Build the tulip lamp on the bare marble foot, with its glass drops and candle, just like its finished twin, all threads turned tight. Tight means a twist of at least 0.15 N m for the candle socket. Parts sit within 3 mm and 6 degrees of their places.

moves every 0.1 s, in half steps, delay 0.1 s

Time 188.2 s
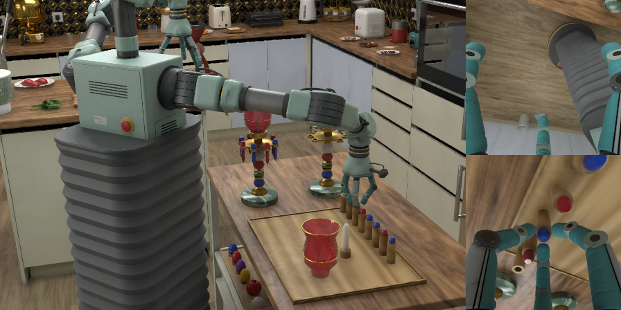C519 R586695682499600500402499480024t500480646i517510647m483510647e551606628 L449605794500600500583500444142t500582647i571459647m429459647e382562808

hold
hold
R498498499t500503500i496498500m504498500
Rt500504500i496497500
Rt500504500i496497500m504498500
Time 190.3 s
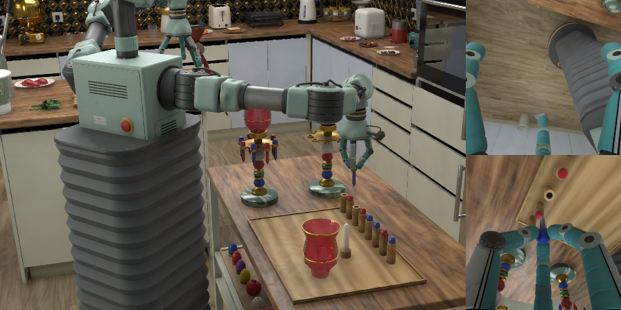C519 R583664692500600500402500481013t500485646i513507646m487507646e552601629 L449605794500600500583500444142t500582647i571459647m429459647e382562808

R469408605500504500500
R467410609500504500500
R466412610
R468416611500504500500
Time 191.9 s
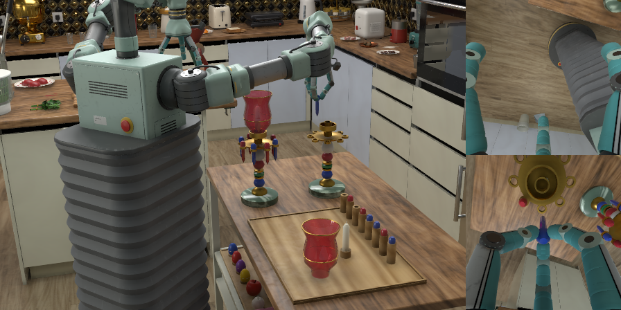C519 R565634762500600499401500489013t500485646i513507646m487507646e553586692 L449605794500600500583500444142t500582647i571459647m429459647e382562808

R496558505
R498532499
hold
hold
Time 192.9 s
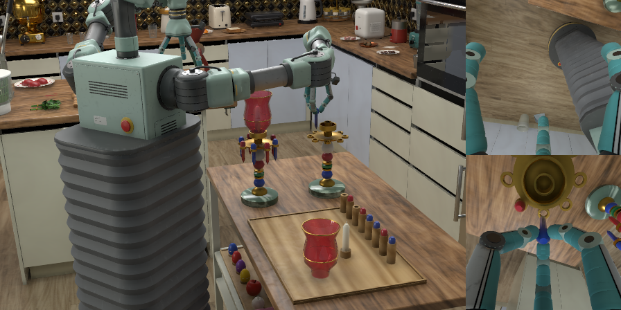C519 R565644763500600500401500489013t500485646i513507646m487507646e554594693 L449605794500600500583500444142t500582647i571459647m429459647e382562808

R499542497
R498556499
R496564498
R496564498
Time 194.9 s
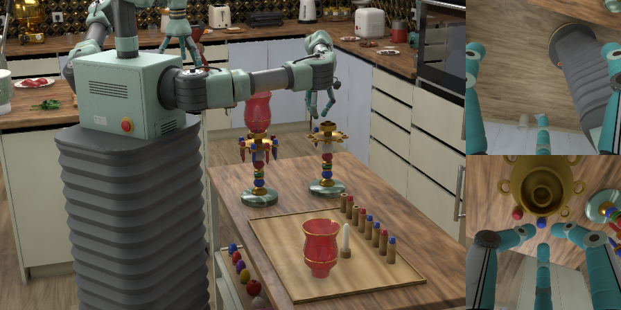C519 R566645759500600500401500489023t500481646i517510647m483510647e555596690 L449605794500600500583500444142t500582647i571459647m429459647e382562808

R526460386
R529486372498496499500
R530510365
R530524365
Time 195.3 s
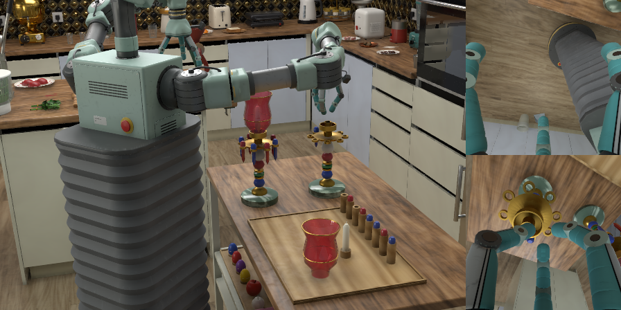C519 R571639738500600500401500487025t500480647i518510647m483510647e558591669 L449605794500600500583500444142t500582647i571459647m429459647e382562808

R530536370500498500500
R529544372500496500500
R528550374
R527554375
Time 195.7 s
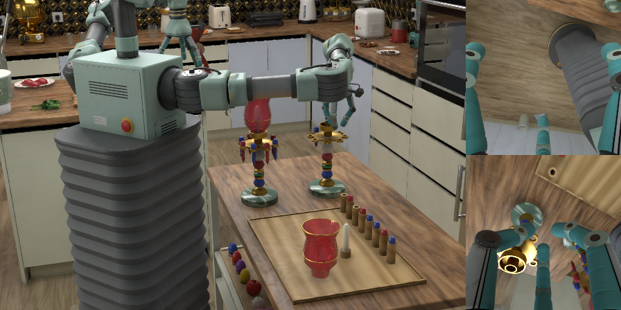C519 R577647716500600500401500485025t500480647i518510647m483510647e557596648 L449605794500600500583500444142t500582647i571459647m429459647e382562808

R526558377500498500500
R525562379500496500500
R525566381
R526570382498496499500
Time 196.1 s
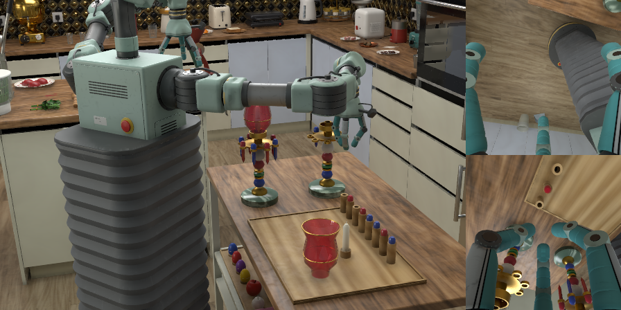C519 R581656698500600501401500484025t500480647i518510647m483510647e554599634 L449605794500600500583500444142t500582647i571459647m429459647e382562808

R525572383
R525574385500496500500
R523578389
R522582391500498500500
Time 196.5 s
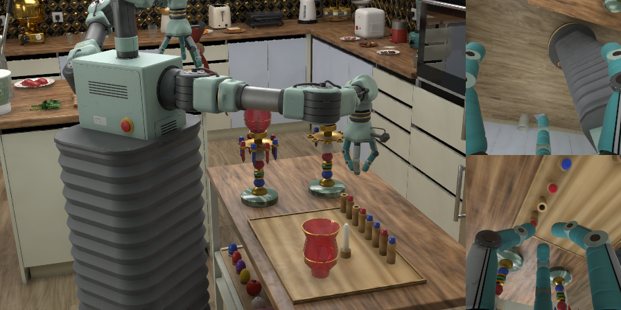C519 R586669678500600500402500482025t500480647i518510647m483510647e548601621 L449605794500600500583500444142t500582647i571459647m429459647e382562808

R522584400500498500500
R519584409
R514580435
R506574461499498497500
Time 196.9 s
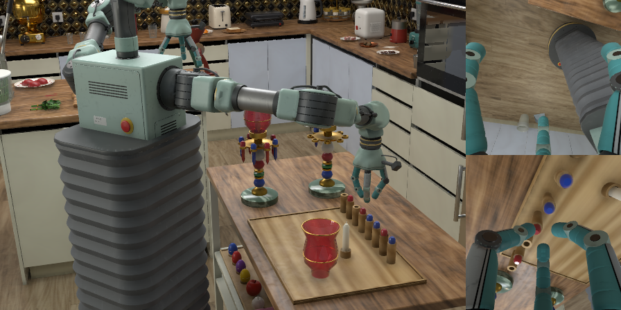C519 R590684661499600500402499480025t500480647i518510647m483510647e544601614 L449605794500600500583500444142t500582647i571459647m429459647e382563808

R501562485
R497548496
R498528499
hold
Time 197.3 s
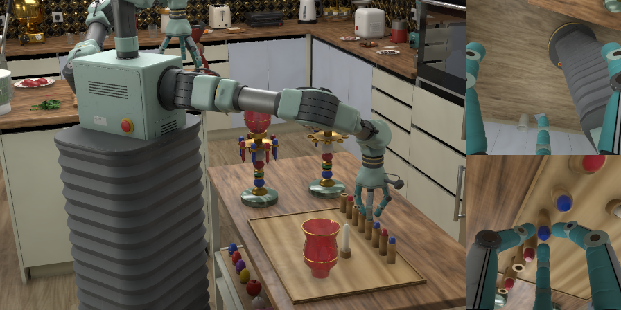C519 R591695658500600500402500480025t500480647i518510647m483510647e545602615 L449605794500600500583500444142t500582647i571459647m429459647e382563808

hold
R496498500
hold
Rt500505500i496498500m504498500
Rt500506500i495498500
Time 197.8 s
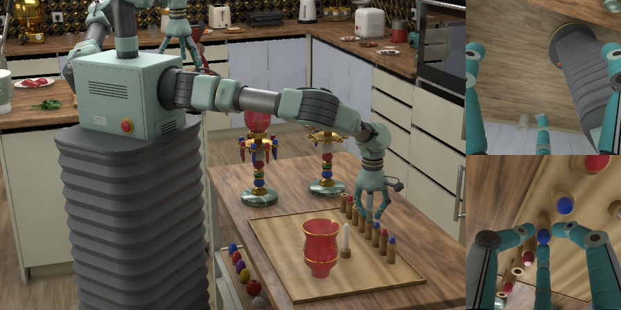C519 R591696658500600500402500480024t500480647i518510647m483510647e545602616 L449605794500600500583500444142t500582647i571459647m429459647e382562808

R496498500t500506500i495498500m505497500
Rt500506500i495497500m505497500
Rt500502499i497498499m503499499
Rt500506497i493496496m507496496
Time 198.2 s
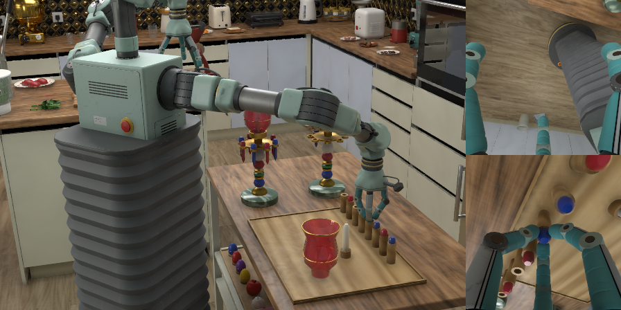C519 R591696658500600500402500480015t500486648i514508648m486508648e545602616 L449605794500600500583500444142t500582647i571459647m429459647e382562808

Rt500509495i488493493m511494493
Rt500510494i487493492m513493492
Rt500510495
Ri488493493m512493493
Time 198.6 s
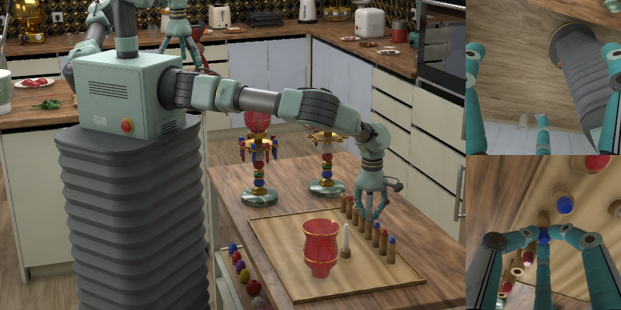C519 R591696658500600500402500480013t500486646i513508646m487507646e545602616 L449605794500600500583500444142t500582647i571459647m429459647e382562808

R497496501
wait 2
R497488501
R498476499
R498456499
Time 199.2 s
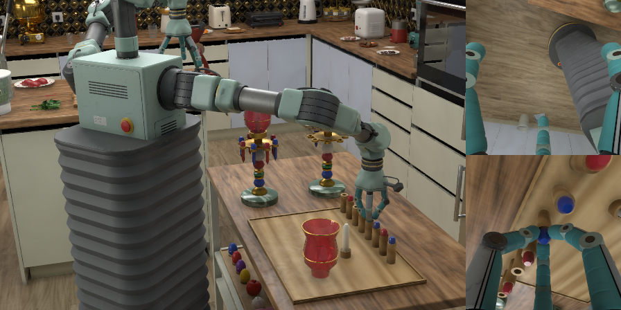C519 R591696658500600500402500480013t500486646i513508646m487507646e545602616 L449605794500600500583500444142t500582647i571459647m429459647e382562808

R498438499
R497422501
R498412504
R506416516500498500500
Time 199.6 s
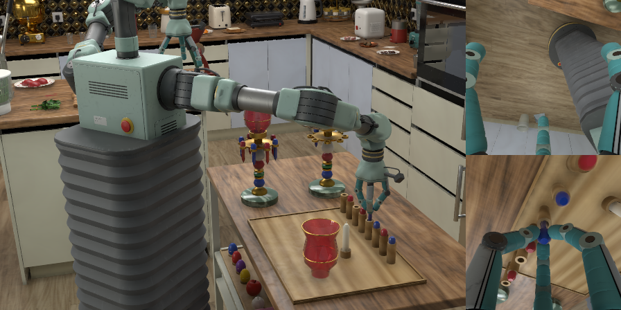C519 R591686659500600500402500480013t500486646i513508646m487507646e543600612 L449605794500600500583500444142t500582647i571459647m429459647e382562808

R513426533500494500500
R524432565500490500500
R530434590499488502500
R532434609500486500500
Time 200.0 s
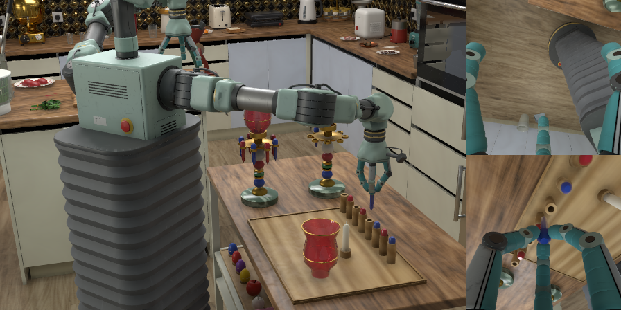C519 R593675663500600500403500477013t500486646i513508646m487507646e544600614 L449605794500600500583500444142t500582647i571459647m429459647e382562808

R528434616500486500500e550502600 Le504500500
R522436620500486500500
R517438621500486500500
R511440623500486500500
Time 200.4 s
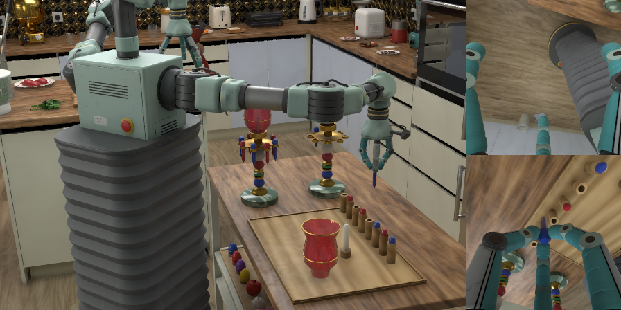C519 R599664682500600500405500469013t500486646i513508646m487507646e552601629 L449605794500600500583500444142t500582647i571459647m429459647e382562808

R506444625501486498500
R500444624501486498500
R493448625501486498500
R488448625500486500500
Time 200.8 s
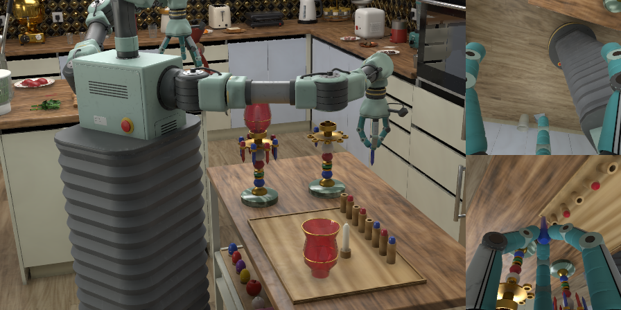C519 R601654706500600500408500461013t500486646i513508646m487507646e558597652 L449605794500600500583500444142t500582647i571459647m429459647e382562808

R481450626500486500500
R476452626500486500500
R468454625501486498500
R462458624501484498500
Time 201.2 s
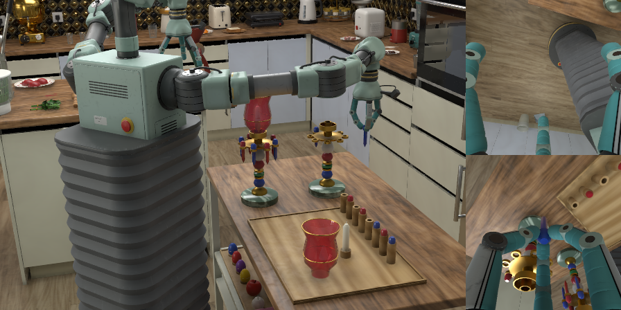C519 R599647725499600500411499454013t500486646i513508646m487507646e558594667 L449605794500600500583500444142t500582647i571459647m429459647e382562808

R456462623501486498500
R450470620500486500500
R446478612500486500500
R449490591501488498500
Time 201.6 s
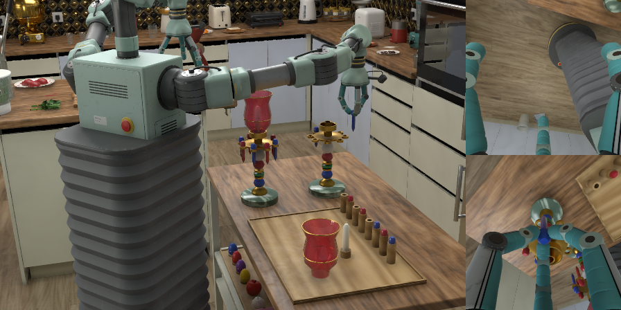C519 R593641746500600500415500447013t500486646i513508646m487507646e555590686 L449605794500600500583500444142t500582647i571459647m429459647e382562808

R459504567501492498500
R474518536501496498500
R487526514
R494522499i488492493m512494493
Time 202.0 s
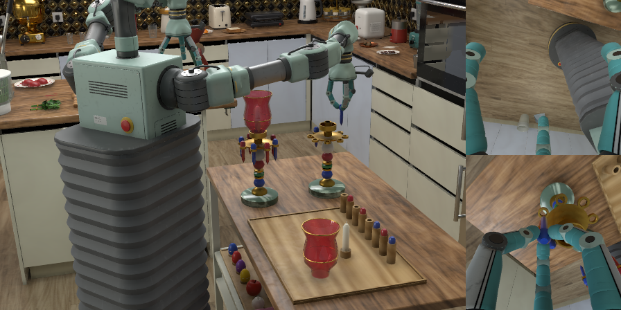C519 R586641760500600500419500442013t500486646i513508646m487507646e552589697 L449605794500600500583500444142t500582647i571459647m429459647e382562808

hold
hold
R496498498
hold
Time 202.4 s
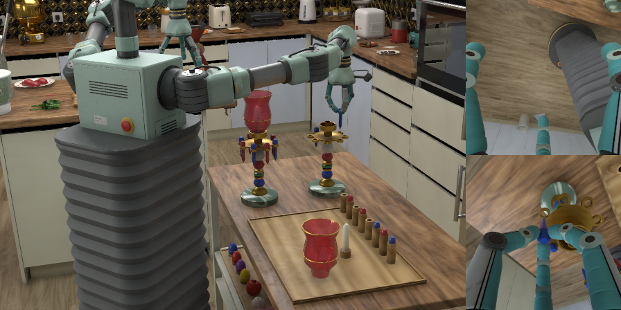C519 R586644760500600500419500442013t500486646i513507646m487507646e552591697 L449605794500600500583500444142t500582647i571459647m429459647e382562808

hold
R495508497
R495522496
R496542494
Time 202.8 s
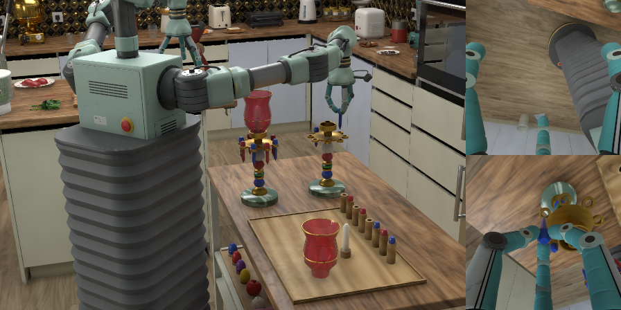C519 R585645760500600500419501442013t500486646i513507646m487507646e552592697 L449605794500600500583500444142t500582647i571459647m429459647e382562808

R496556494
R495564496
R495564497
R496550498
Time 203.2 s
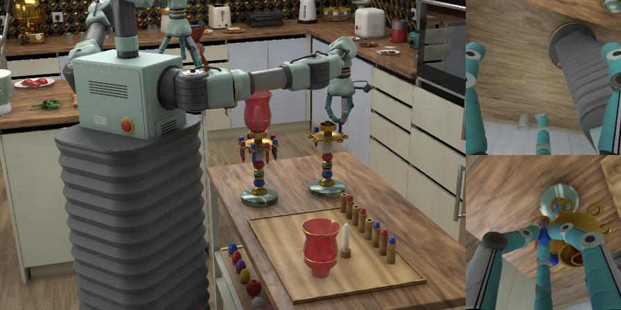C519 R585655760500600500419500442013t500486646i513507646m487507646e553597696 L449605794500600500583500444142t500582647i571459647m429459647e382562808

R496534498500500500500
R496516498
hold
hold
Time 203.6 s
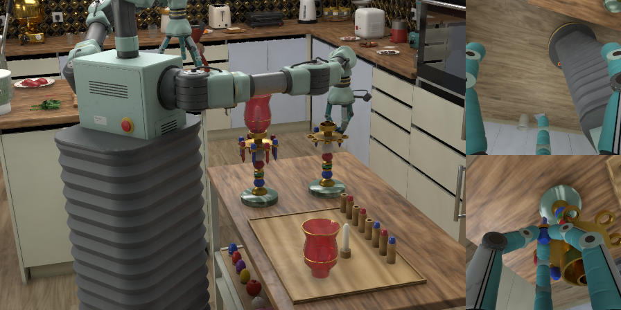C519 R586661760500600500419500442013t500486646i513507646m487507646e553601696 L449605794500600500583500444142t500582647i571459647m429459647e382562808

hold
hold
hold
R495498497
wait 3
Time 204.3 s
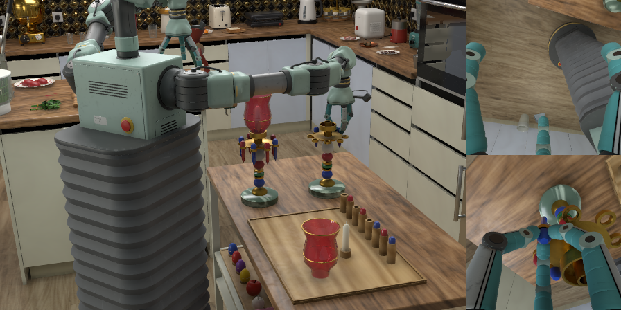C519 R585661760500600500419500442013t500486646i513507646m487507646e553601696 L449605794500600500583500444142t500582647i571459647m429459647e382562808

Rt500507497i490495495m509496496
R496494498t500502499i497498499m503498499
R496490498t500499500i501500500m499500500
R496480498t500498500i502501500m498501500
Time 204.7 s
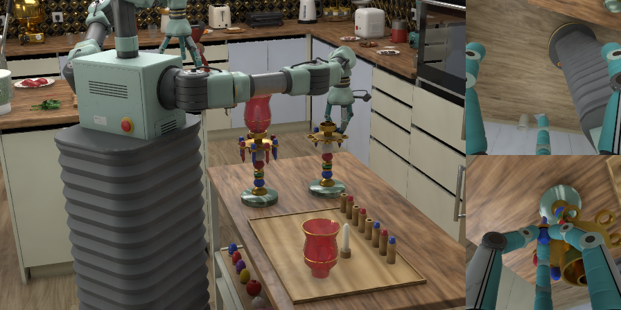C519 R585661760500600500419500442015t500486647i514508647m487508647e553601696 L449605794500600500583500444142t500582647i571459647m429459647e382562808

R495458496t500497500i503501500m497502500
R495432491t500496500i503502500
R495408478
R494400457m499501500
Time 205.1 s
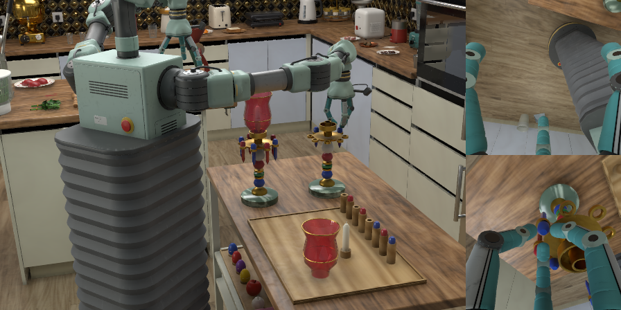C519 R585654759500600500419500442022t500481647i517509647m484509647e553598695 L449605794500600500583500444142t500582647i571459647m429459647e382562808

R494410430t500499500m499501500
R494432406
R494466384499498502500t500499500
R493496372
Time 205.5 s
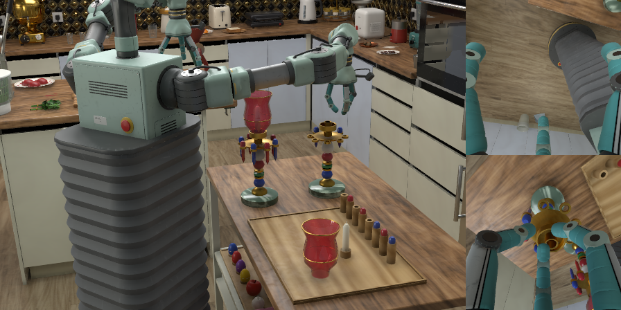C519 R585640748501600500419501442024t500480647i518510647m483510647e556590685 L449605794500600500583500444142t500582647i571459647m429459647e382562808

R493528368
R493548372
R494566379
R492576387
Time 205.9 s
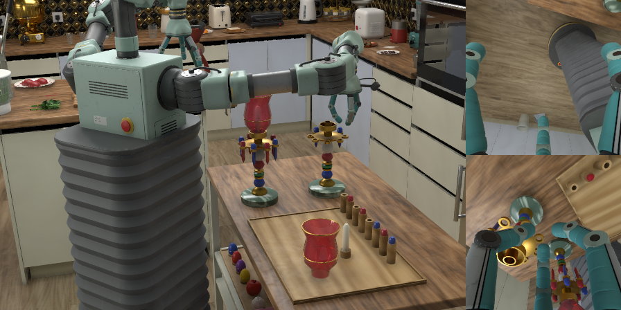C519 R584645726500600500419500441025t500479647i518510647m483510647e558592662 L449605794500600500583500444142t500582647i571459647m429459647e382562808

R492588396
R493596401
R493602410
R494608417
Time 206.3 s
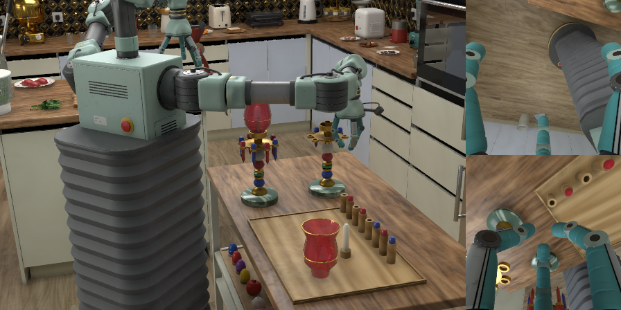C519 R584661708500600500419500441025t500479647i518510647m483510647e556599644 L449605794500600500583500444142t500582647i571459647m429459647e382562808

R496614427
R495618437500498500500
R495614455
R495604473
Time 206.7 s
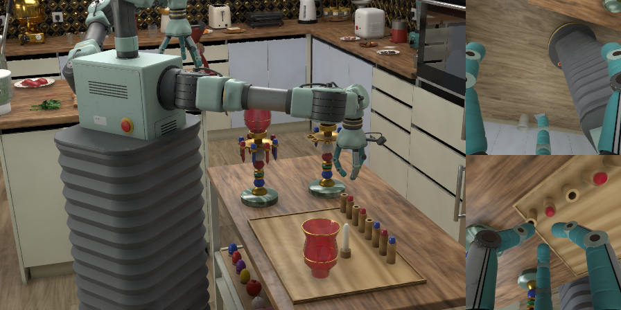C519 R583680696499600500420499440025t500479647i518510647m483510647e554604634 L449605794500600500583500444142t500582647i571459647m429459647e382562808

R497582488
R497560496
R496532498
hold
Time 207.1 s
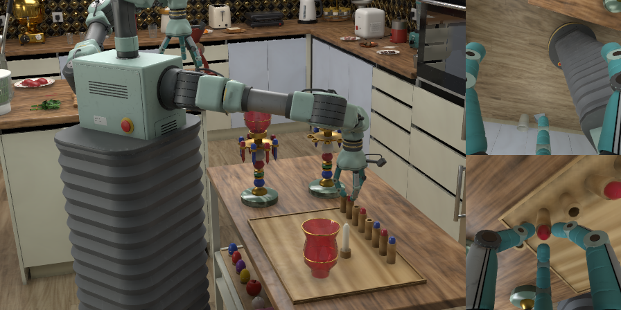C519 R583695694499600500420499440025t500479647i518510647m483510647e553609635 L449605794500600500583500444142t500582647i571459647m429459647e382562808

hold
hold
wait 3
R499496502
hold
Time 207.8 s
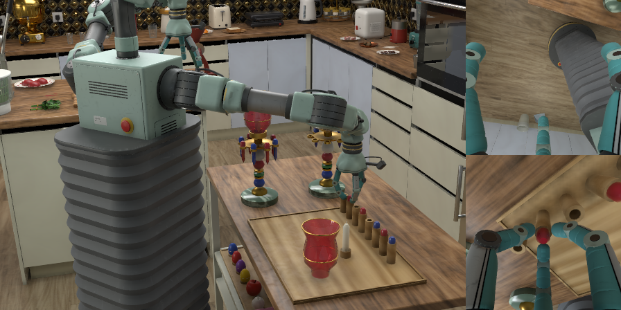C519 R583696693500600500420500440025t500479647i518510647m483510647e553609635 L449605794500600500583500444142t500582647i571459647m429459647e382562808

R499496502
hold
hold
Rt500506500i495497500m504497500
R496498498
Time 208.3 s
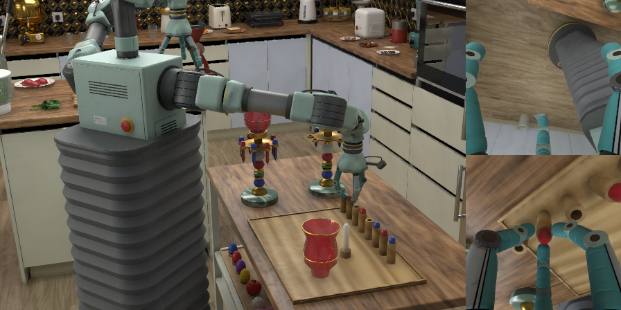C519 R583696694500600500420500440025t500480647i518510647m483510647e554609635 L449605794500600500583500444142t500582647i571459647m429459647e382562808

Rt500506500i495497500m505497500
Rt500506500m503499500
Rt500501499i497499499m502499499
Rt500504497i492496496m507496496
